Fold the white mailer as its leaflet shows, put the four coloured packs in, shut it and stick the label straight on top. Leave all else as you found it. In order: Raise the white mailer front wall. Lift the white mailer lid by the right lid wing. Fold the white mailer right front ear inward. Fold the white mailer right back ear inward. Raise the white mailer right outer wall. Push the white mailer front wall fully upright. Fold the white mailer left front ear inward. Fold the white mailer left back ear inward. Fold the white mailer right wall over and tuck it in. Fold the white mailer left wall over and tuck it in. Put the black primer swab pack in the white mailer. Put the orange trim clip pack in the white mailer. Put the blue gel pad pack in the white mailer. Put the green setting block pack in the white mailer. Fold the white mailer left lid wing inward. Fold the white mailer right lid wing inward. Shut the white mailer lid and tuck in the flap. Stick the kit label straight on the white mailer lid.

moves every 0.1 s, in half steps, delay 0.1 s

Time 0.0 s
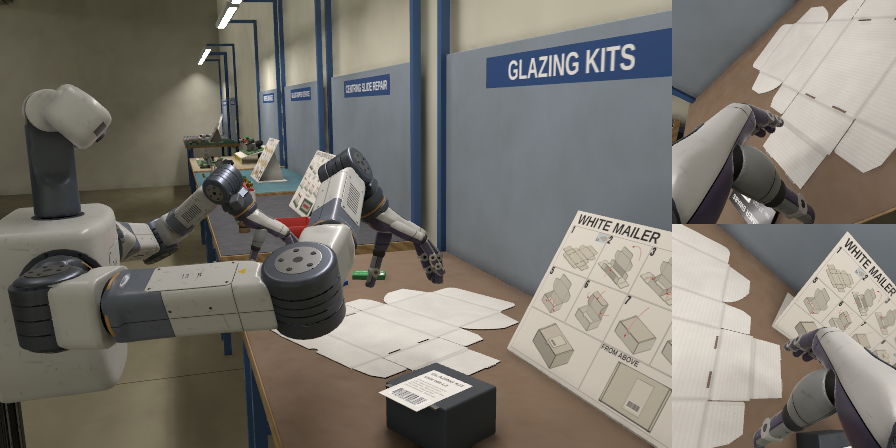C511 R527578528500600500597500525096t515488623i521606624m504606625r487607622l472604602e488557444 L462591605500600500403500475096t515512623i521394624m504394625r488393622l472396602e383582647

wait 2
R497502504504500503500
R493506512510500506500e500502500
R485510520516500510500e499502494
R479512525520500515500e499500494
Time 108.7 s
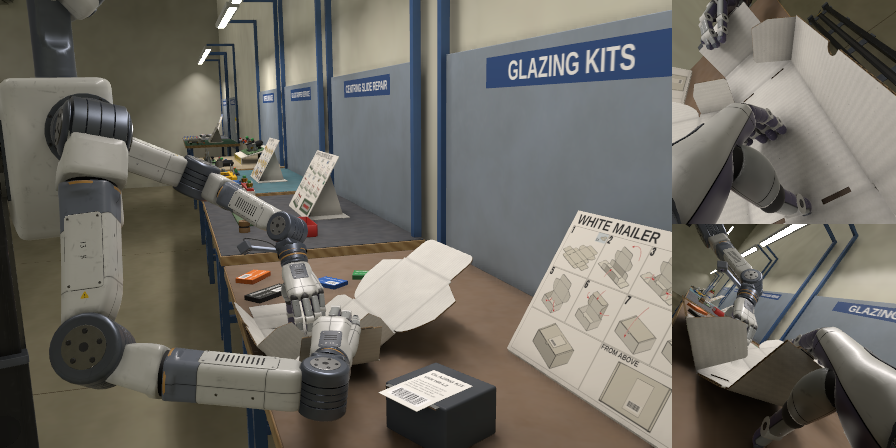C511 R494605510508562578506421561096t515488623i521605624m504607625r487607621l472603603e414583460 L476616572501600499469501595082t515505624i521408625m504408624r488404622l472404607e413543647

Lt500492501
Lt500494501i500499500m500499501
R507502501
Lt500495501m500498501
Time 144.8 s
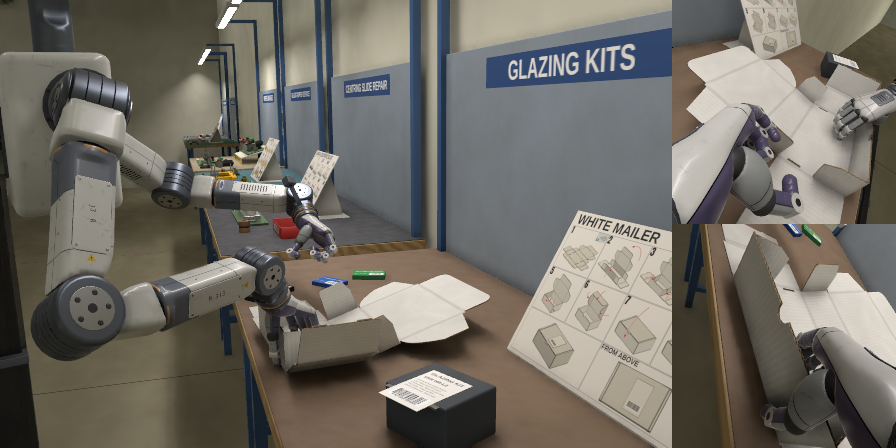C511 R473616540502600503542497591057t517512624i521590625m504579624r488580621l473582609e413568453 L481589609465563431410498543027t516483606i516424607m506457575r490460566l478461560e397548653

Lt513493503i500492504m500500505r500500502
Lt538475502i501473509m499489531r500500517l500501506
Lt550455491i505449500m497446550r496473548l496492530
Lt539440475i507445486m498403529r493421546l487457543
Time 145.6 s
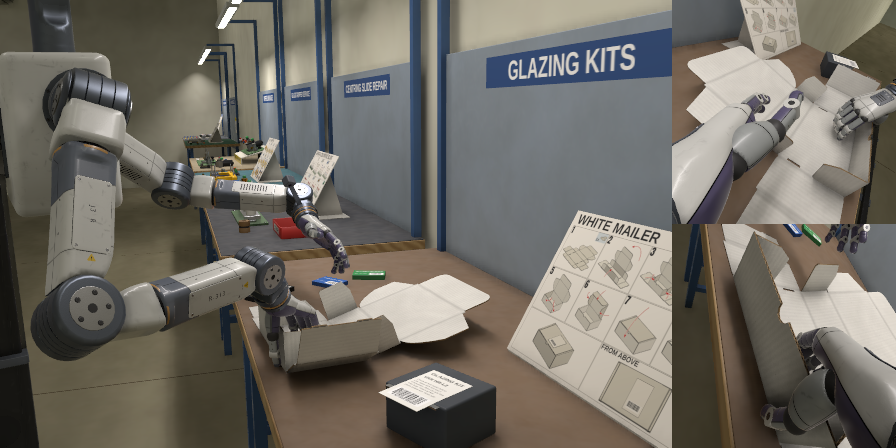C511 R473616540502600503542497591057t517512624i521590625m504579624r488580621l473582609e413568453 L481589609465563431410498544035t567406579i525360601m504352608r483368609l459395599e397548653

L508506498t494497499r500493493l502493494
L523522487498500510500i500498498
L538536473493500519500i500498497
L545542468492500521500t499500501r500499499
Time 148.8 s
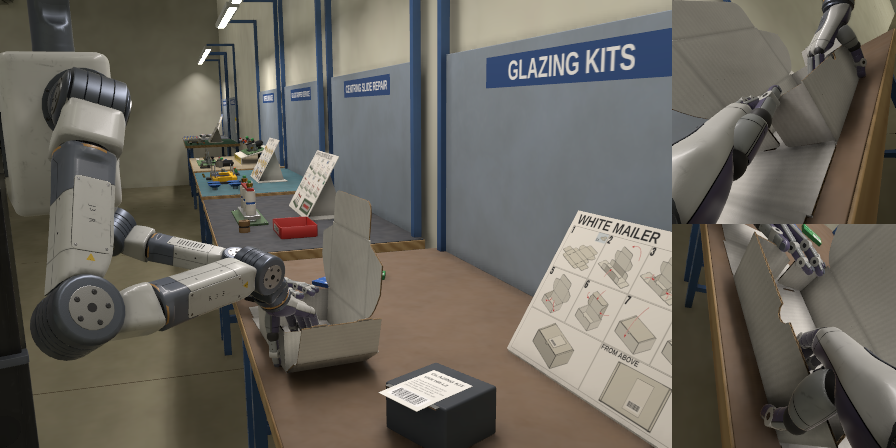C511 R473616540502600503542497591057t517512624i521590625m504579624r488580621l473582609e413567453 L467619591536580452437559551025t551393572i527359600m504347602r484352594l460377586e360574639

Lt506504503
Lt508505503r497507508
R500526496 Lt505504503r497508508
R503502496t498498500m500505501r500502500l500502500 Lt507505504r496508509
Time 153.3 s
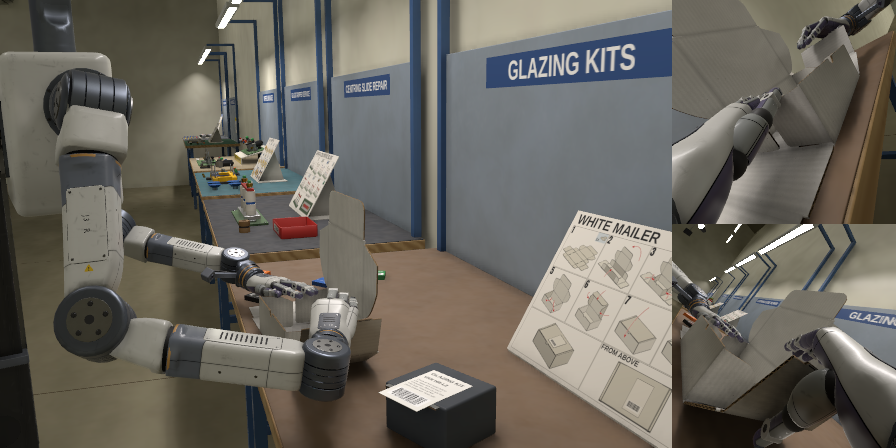C511 R493599518507558581505419558096t515488623i521605624m504606625r488607622l472604603e415574463 L466619591535580451436559550027t550395575i527359600m504347602r482355597l460377586e359574639

R490470529520500500500 L493522499501502511500t500502502
R489468527522500499500 L496522500502500510500t502503502
R490472529522500499500
R489482532520500500500t501502501 Lt504502503
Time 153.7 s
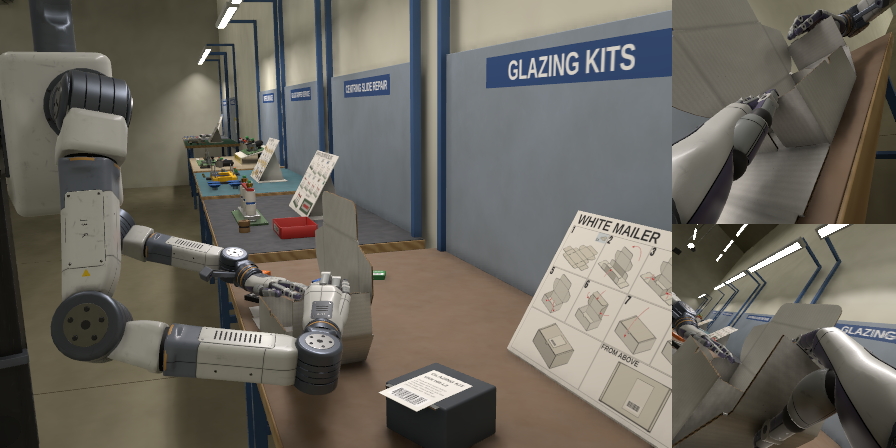C511 R490592525507547588504412547096t514486622i521605624m504606625r488607622l472604603e412576468 L465619590534580451436558550026t546394575i527359600m504347602r482356598l460377586e358574640

R490494531513500500500t501503501i500499500r500494500l500496502 Lt504502503r496509509
R496502520505498497500t501510503i500496501m500498500
R503508507498496496500t501511503i500496501m500497500r500495500
R505512502496494497500t501512503i500495501m500496500r500497500l499500500 Lt505503502
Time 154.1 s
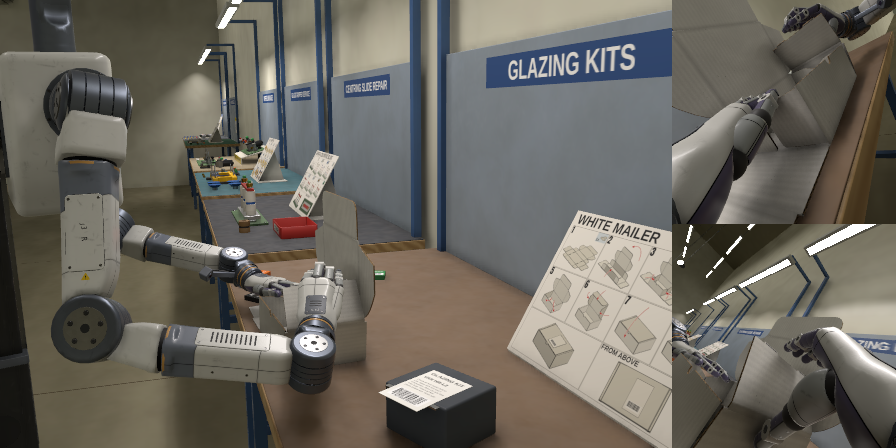C511 R488589530507539592502408539096t514487622i521604625m504606625r488602622l473599605e410578472 L465619590534580451436558550026t546394575i527359600m504347602r482355597l460377586e358574640

R505510502496494497500t500512503i500495502m500495500r500496500l499500500
R505510502496494495500t500511503i500495502m500496500 Lt506503502
R505510502494496496500t500511502i500495501m500496500
R506510504494496496500t500510502r500499500
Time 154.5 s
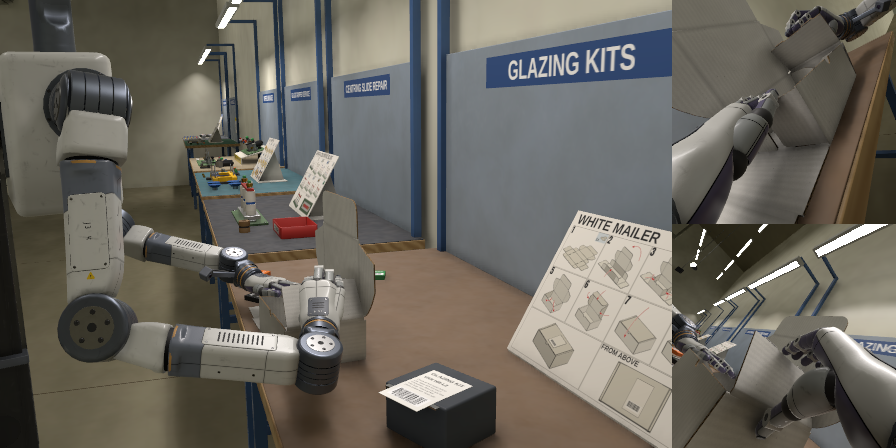C511 R488591530504542591498409542088t516497625i521598627m504600625r488598622l472596607e413578471 L465619590534580451435558550026t547394574i527358600m504347602r482355597l460377586e358574640

R505510506492494497500t499509501i500497500
R504510509485492496500t499509501i500500499m500498500r500499500l500501499 Lr497509509
R503510512476492496500t499510501i500501499e511488473
R502508514470492497500t500504500i500504499r500499500
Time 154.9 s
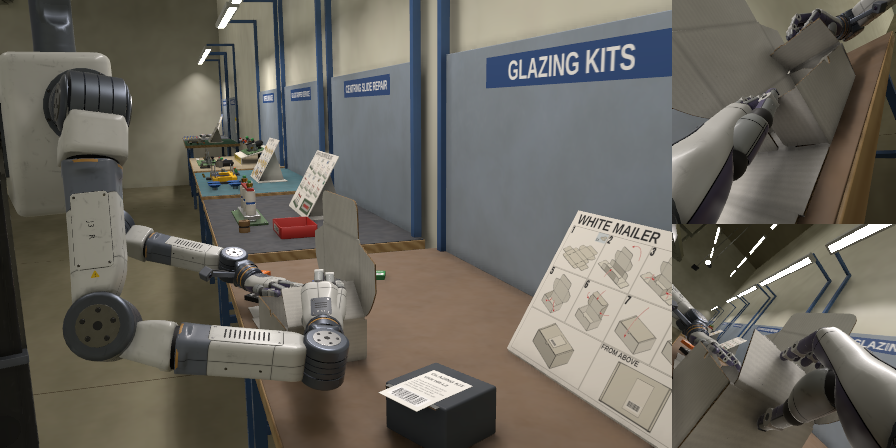C511 R488593530502548588494413548075t516503627i520589628m504598625r488597622l472595607e415577469 L465619590534580451435558550026t547394574i527358599m504347602r482355597l460377586e358574640

R501506517465492497500t500497499i501508498m500502500
R501506517463494493500
R502508514464494488500i501507498m500501500r500499500l499503499 L498522501t505503503i500498497
R503508512465492488500
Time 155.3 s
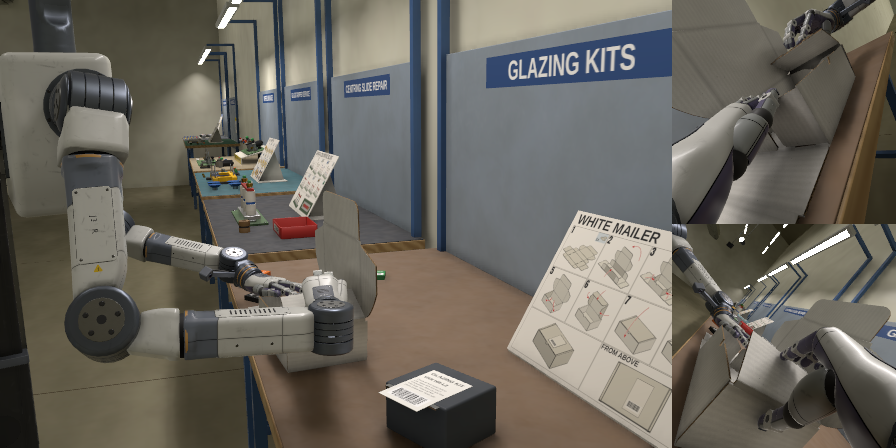C511 R488595532499568573488427568077t515502626i521591628m504598625r488596622l473593608e418573463 L465619590534580451435558550026t547394574i527358599m504347602r482355597l460377586e358574640

R504508509466492485500t500502500i500503498 Lr497509509
R504512509467494482500t500503500m500499500
R505514511469496481500t500504501i500502499
R505516511470498479500t500505501i500501499m500498500r500499500l500499500
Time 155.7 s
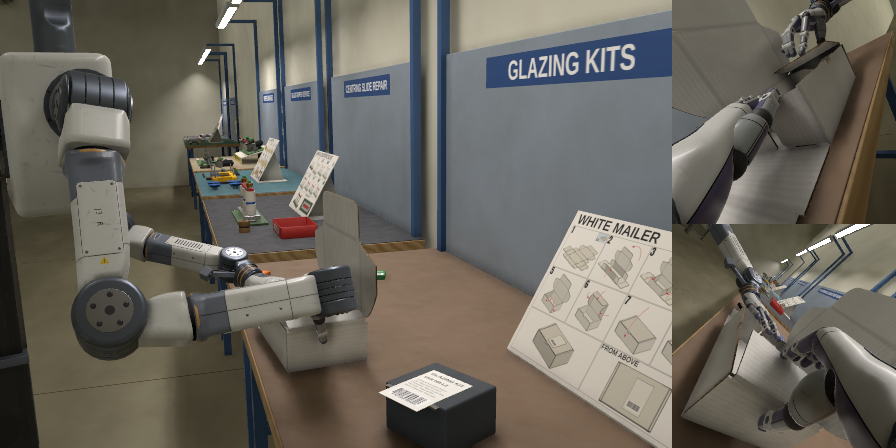C511 R489598534504584554477448583076t515503626i521591628m504598625r488595622l472596607e422570458 L465619590534580451435558550026t548394574i527359600m504347602r482355597l460377586e358574640

R505516511474498482500t500505500i500500498m500498500
R503510507484498490500t500505500i500501499m500498500 Lt505503503
R505504502t500505500i500500499
Rt500507499i500497499m500497500r500498500l500499501
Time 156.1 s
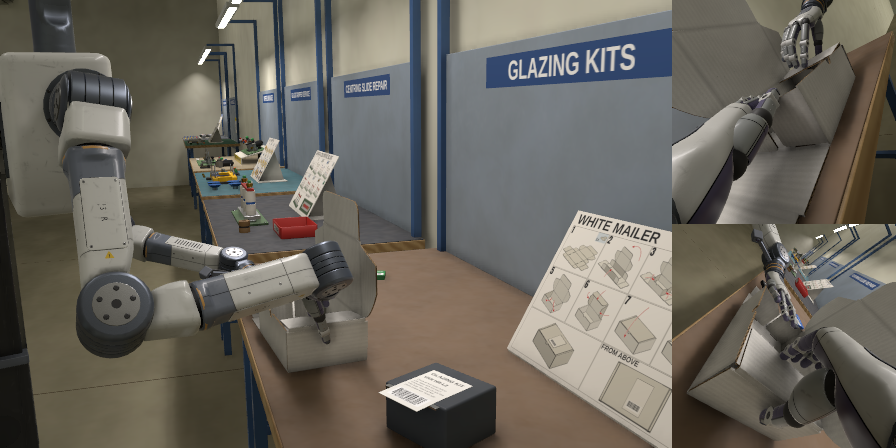C511 R489600535514591538470467590070t516509626i521591627m504596625r488594622l472595607e424568456 L465619590534580451435558550026t548394574i527359600m504347602r482355597l460377586e358574640

Rt500507499i500495499m500497500 Lt506504503
R504504503496500497500t500508499i500494500m500496500r500497500l500498501 Lt507505503
R507512506488500488500t500511499i500492500m500494500r500495500l500496502 Lt508505503r497508509
R511522508482500480500t500513498i500490500m500493500r500494500l500495502 Lt506504503
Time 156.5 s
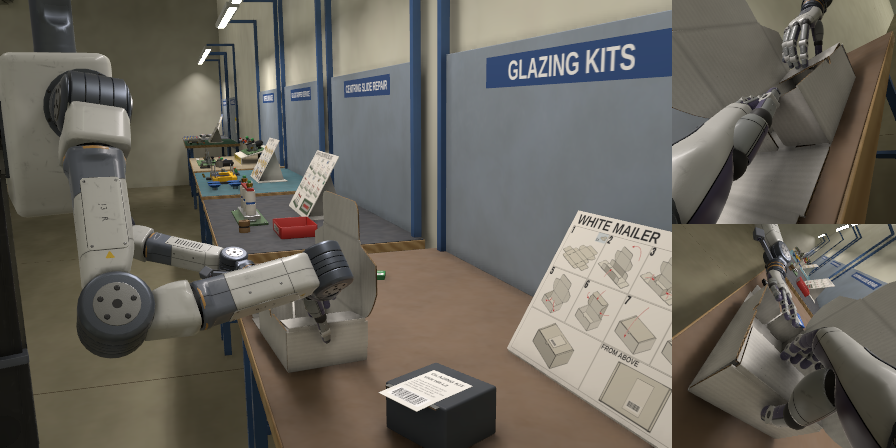C511 R490601535515592537470468590064t516512626i521589626m504592625r488592622l472594608e424568456 L465619590534580451435558550026t549394574i527359600m504347602r482355598l460377586e358574640

R513524509482502475500t500515497i500489499m500492499r500494500l500494501
R514526507484502475500t500517496i500489498m500491499r500492500l500492500 Lt504503503r497508508
R512526503489504476500t500518496i500486498m500489499r500489500l500490500 Lt503503503r498509509
R511526499492504479500t499518496i499485498m500489499r500489500l500490500
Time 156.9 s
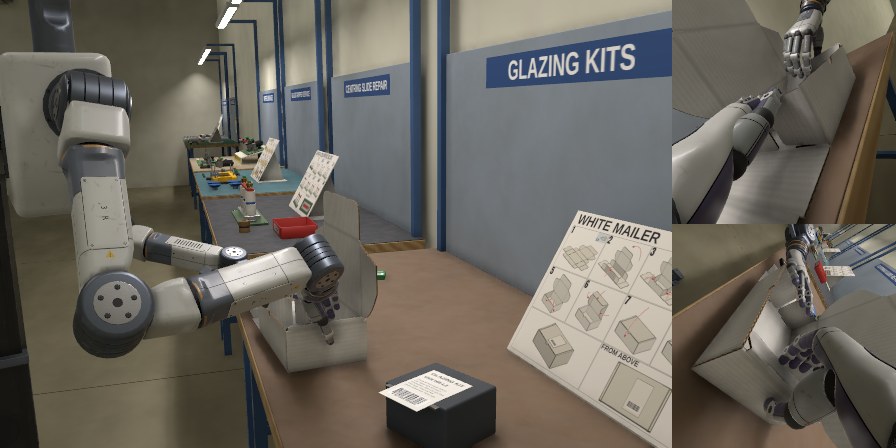C511 R492605535530592525467485593044t517522624i521580626m504583625r488585622l472585610e423567455 L465619590534580451435558550027t551395574i527359600m504347602r482354597l460377586e358574640

R510524498497504479500t500518495i499487498m500491499r500491500l500492500 Lt502502504
R508522498499504478500t501518495i500488498m500492499r500492500l500493500 Lt502502504r498509509
R506520499500504480500t502517495i500489498m500493500r500493500l500494500
R507520497500504482500t503517495i500488497m500494499l500495500 Lt503504503
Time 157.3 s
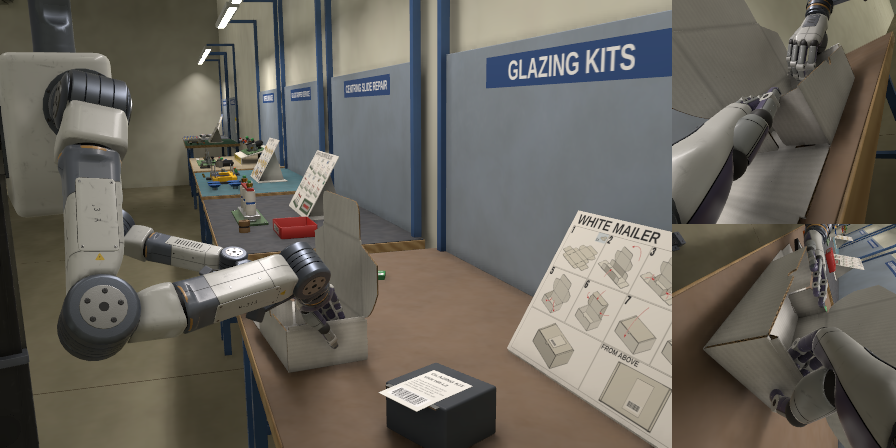C511 R494608533545587521469494595023t515532621i521569624m504571624r488572622l472574609e418568454 L465619590534580451435557550026t550394574i527359600m504347602r482355598l460377586e358574640

R509520496499504485500t504518495i499486497m500495500r500496500l500496500 Lt505505503
R510518498497504488500t504518494i499485496m500495499r500496500l500496500 Lt505504503
Rt505518493i499484496m500494498 Lt505503503r498508508
Rt505519493i499483496m500492498r500497500l501496500
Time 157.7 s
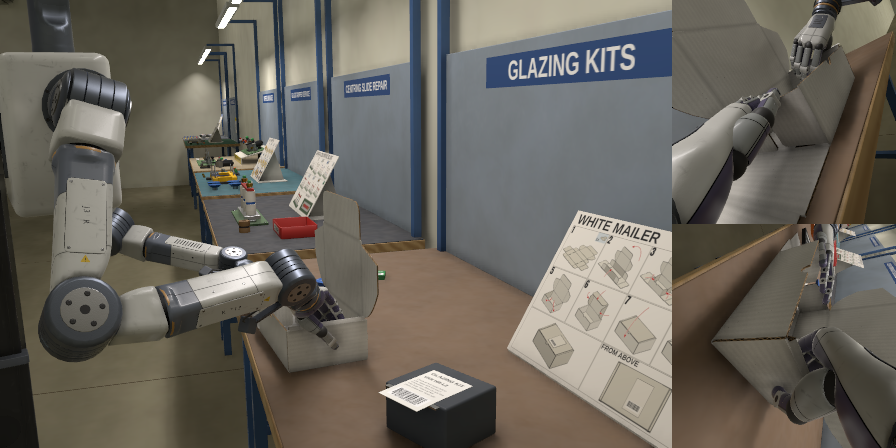C511 R494609532555581519471497596015t514537621i521567624m504566624r488566622l472568609e413569454 L465619590534580451435558550027t549395574i527359600m504347602r482356598l460377586e358574640

Rt506520492 Lt503503503
Rt506521492i500483495m500492498r500498500 Lt502503503
Rt507524490i500482494m501491497r500497500l500498500
Rt504514495i500490497m500495498r500499500l500499500 Lt502502504
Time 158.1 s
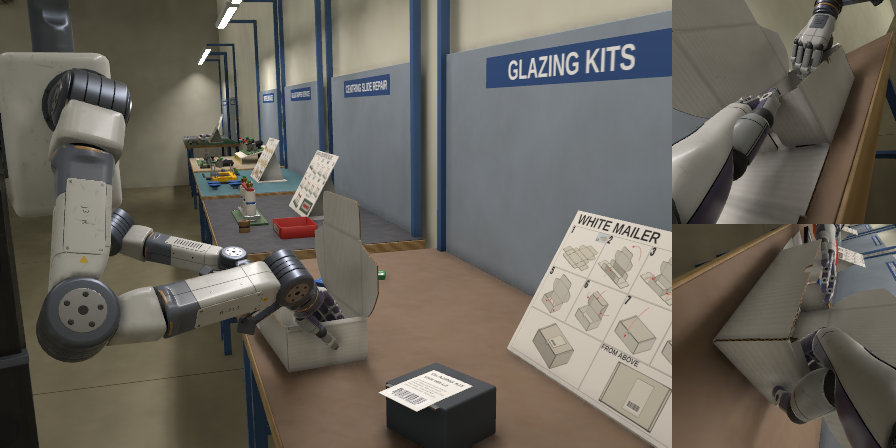C511 R494609532556581519471498596012t514537621i521565625m504564624r488563622l473564609e412569454 L465619590534580451435557550027t549395574i527359600m504347602r482356598l460377586e358574640

Rt500501500i499499500m500500499r500501500l500501500 Lr499507508
Rt500498500i499502500m500503500r500503500l500503500 Lt501502504
Ri499502500m500502500l500503500 Lt503503503
Lt502503503r499507507
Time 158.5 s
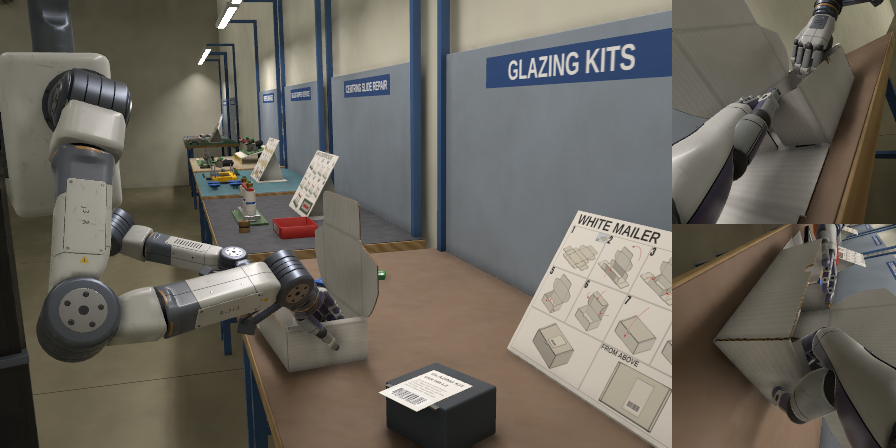C511 R495610532556581519471498596015t514535622i521566625m504565624r488564622l473565609e413569454 L465619590534580451435558550026t549394575i527359600m504347602r482354597l460377586e358574640

Lt504504503r498507507
R506508499500500500500 Lt505504503r498507508
R509516500i500498500 Lr498508508
R512520501500498500500t502504500i500495499r500499500 Lt504503504
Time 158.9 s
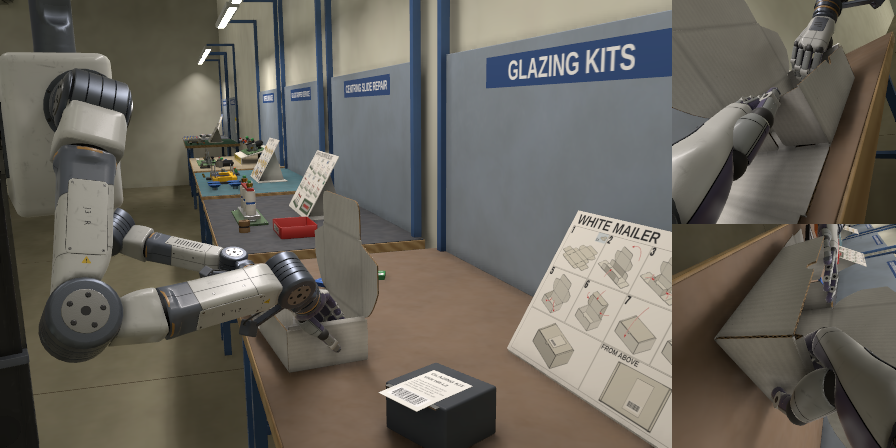C511 R495611533556581519471498596018t514535622i520568625m504567624r488566622l473566609e413569455 L465619590533580451435557550027t550395574i527359600m504347602r483354597l460377586e358574640

R509516500t503518494i500488497m500495499 Lt503503504
Rt505530486i500481494m501491497 Lt502503504r497508508
Rr500499499 Lr497508508
Rt505527487i500483494m500491497r500496499l500498500
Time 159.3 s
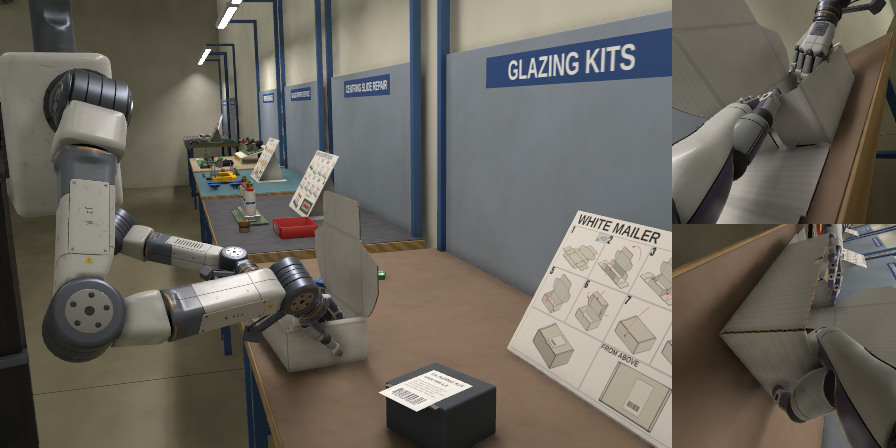C511 R496613533556580519470498595012t514539621i521566624m504565624r488565622l473566609e413569455 L465619590533580451435557550027t550394574i527359600m504347602r483356598l460377586e358574640

Ri499483494m500491497r500492497
Ri499483494m500490497r500493498l500497500 Lt502503504
Rt505526487
Lt501502504
